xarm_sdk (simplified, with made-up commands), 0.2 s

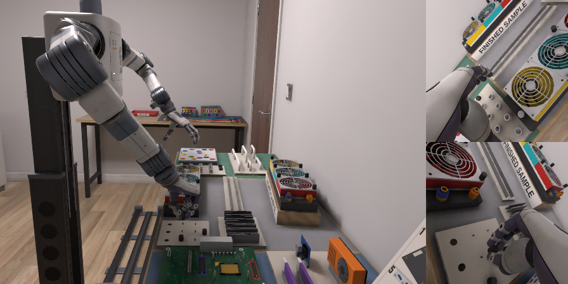R 380 -272 868, 1 0 -100, 77 64 1, 6, tips 15 35 124, 24 56 126, 6 57 125, -10 40 60, -21 40 54. L 339 250 972, 0 0 -100, -94 34 0, 96, tips 15 28 114, 21 -121 115, 4 -122 116, -13 -122 112, -28 -117 92. Base. Camera 419 -1158 1299, 5 97 -22, 100 -4 3
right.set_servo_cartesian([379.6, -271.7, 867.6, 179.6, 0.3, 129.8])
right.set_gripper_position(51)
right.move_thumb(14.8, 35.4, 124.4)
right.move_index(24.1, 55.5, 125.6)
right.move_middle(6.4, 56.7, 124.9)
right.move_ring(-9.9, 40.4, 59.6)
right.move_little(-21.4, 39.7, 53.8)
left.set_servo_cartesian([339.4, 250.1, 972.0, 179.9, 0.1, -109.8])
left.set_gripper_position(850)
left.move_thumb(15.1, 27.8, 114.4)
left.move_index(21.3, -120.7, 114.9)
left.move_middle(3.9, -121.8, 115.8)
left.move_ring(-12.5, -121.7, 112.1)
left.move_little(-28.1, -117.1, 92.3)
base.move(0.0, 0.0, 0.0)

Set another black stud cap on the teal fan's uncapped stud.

right.set_servo_cartesian([380.3, -236.6, 894.6, 179.7, 0.3, 129.8])
right.set_gripper_position(0)
right.move_thumb(16.3, 45.1, 121.7)
right.move_index(23.1, 49.5, 123.6)
right.move_middle(6.1, 52.6, 123.1)
right.move_ring(-9.9, 41.4, 56.6)
right.move_little(-21.4, 40.7, 51.8)
left.set_servo_cartesian([339.3, 250.4, 971.9, 179.9, 0.0, -109.8])
left.move_middle(3.9, -122.2, 115.4)
left.move_ring(-12.5, -121.1, 112.0)
left.move_little(-28.2, -118.7, 91.6)
base.move(0.0, 0.1, 0.0)
